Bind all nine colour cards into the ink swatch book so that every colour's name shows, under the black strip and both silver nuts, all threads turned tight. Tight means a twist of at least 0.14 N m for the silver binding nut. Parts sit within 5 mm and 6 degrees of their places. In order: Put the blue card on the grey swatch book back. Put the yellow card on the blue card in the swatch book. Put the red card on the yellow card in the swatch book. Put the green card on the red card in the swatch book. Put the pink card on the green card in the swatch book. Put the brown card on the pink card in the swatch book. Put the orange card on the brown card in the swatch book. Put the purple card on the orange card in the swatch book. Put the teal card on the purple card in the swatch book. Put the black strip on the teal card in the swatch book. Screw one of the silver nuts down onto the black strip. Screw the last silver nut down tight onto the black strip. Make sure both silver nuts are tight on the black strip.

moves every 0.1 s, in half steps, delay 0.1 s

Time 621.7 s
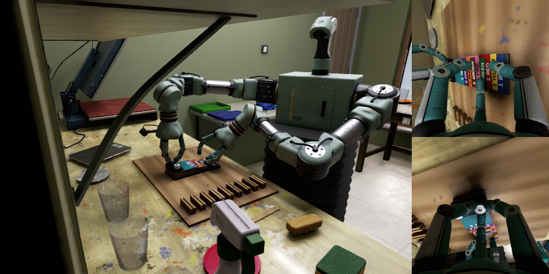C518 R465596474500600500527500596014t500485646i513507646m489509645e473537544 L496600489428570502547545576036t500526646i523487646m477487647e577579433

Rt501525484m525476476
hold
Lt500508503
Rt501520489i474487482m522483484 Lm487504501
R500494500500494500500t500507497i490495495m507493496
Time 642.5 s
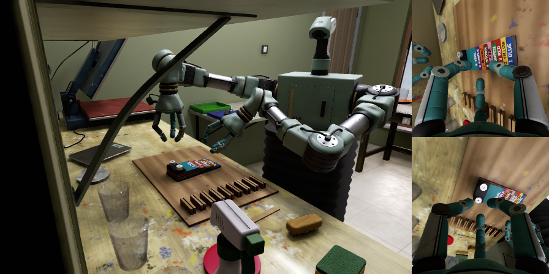C518 R467572467500600500589500545030t500477647i520511646m480512647e475526536 L502585481429571502547545576037t500526647i523487646m477486647e578568424

hold
R504496501
hold
hold
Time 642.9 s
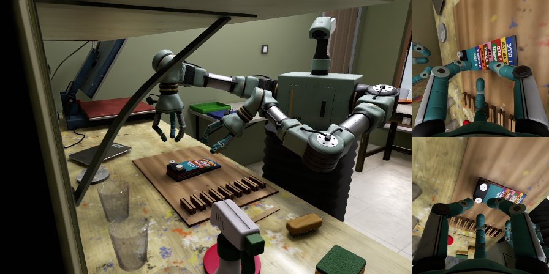C518 R467572467500600500589500545030t500477647i520511646m480512647e475526536 L502585481429571502547545576037t500526647i523487646m477486647e578568424

R504498501
R504498501
done
